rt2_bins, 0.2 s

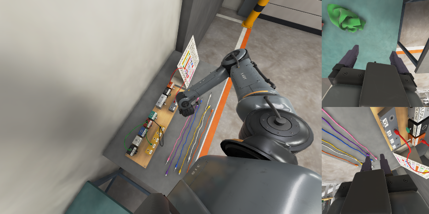R 275 -389 189, 16 -41 -90, 98 -7 20, 28. L 167 627 222, 0 0 -100, 0 -100 0, 94. Base. Head -45 68. Camera 200 -40 976, 26 -26 -93, -71 -71 0

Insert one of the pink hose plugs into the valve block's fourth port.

0 125 90 127 107 133 138 178 128 128 128 128 128 128 0 128 128 128 128 128
